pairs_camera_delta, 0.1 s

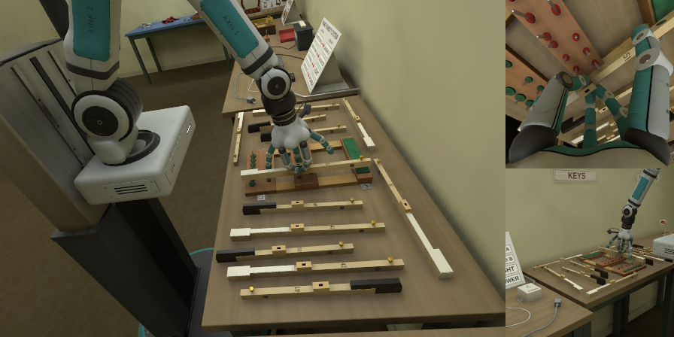R 130 -9 733, 34 74 58, -3 63 -78, 11, tips 0 -15 147, 89 -29 145, 7 11 147, -6 11 147, -90 -29 145. Base. Camera 537, -17 -77 -61

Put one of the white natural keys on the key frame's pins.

position x=-1 y=-2 z=-2 grip=-1 thumb thumb_x=+0 thumb_y=+0 thumb_z=-1 index index_x=+0 index_y=+0 index_z=+0 middle middle_x=+0 middle_y=+0 middle_z=-1 ring ring_x=+0 ring_y=+0 ring_z=-1 little little_x=+0 little_y=+0 little_z=+0 | base forward=+0 left=+0 turn_left=+0.0
